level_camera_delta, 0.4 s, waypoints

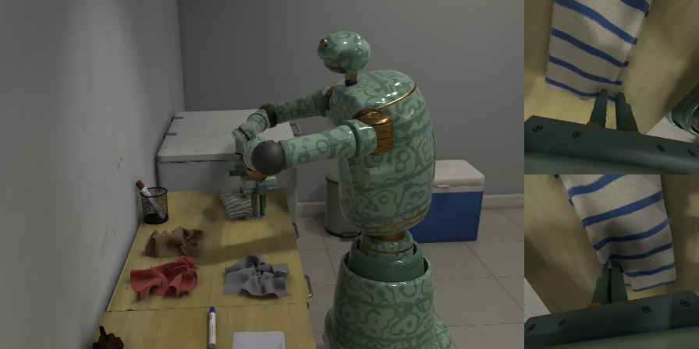R -76 719 1879, 0 100 1, -100 0 -3, 3. L -30 717 1699, 0 100 0, 94 0 34, 14. Base. Camera 1482, -1 33 94, 100 3 0

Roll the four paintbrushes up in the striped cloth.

R500503501500500500501 L500503499500500498495 B500500500
